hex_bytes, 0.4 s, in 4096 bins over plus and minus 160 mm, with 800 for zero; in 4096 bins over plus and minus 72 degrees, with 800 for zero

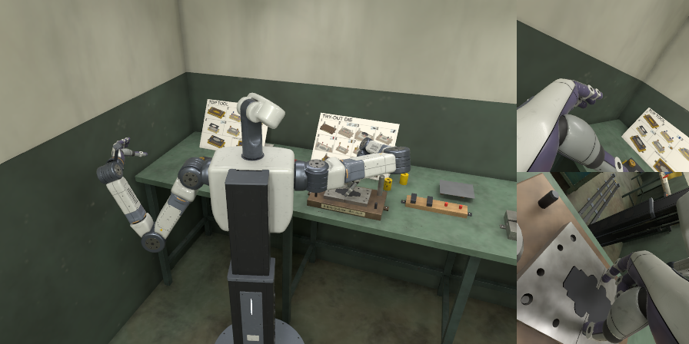R 397 1007 1570, -35 93 15, -39 0 -92, 43, tips 15 8 125, 15 86 125, 6 44 64, -10 43 56, -22 42 51. L -534 721 1491, 56 23 79, 74 28 -61, 96, tips 15 12 123, 21 -106 124, 4 -106 125, -13 -107 122, -28 -104 102. Base. Camera 1075, -1 50 87, 100 3 0

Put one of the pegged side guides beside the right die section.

7E18087C78008008008778028148018008008008008038628027F684C8107E6857800800800800800800000800800800800800800800800800800800800800800800800800800
